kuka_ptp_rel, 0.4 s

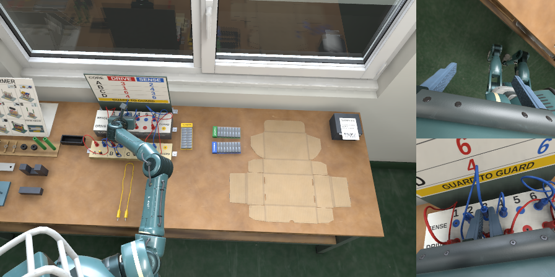R joints 99 27 -125 63 -120 47 -98, 728 -294 874, 68 -29 -67, -39 -92 0, 13. L joints 18 127 25 129 -34 96 -135, 225 271 1116, 0 0 -100, 0 -100 0, 110. Torso joints 312. Base. Camera -121 -360 2196, 42 -16 -89, -34 -94 1

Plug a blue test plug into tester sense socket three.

R: PTP_REL {A1 -3.10, A2 -1.34, A3 -0.03, A4 -2.87, A5 -0.40, A6 -1.77, A7 0.42}
R: GRIP(0.0)
L: PTP_REL {A1 -0.57, A2 0.34, A3 0.16, A4 -0.22, A5 -0.02, A6 -0.26, A7 -0.14}
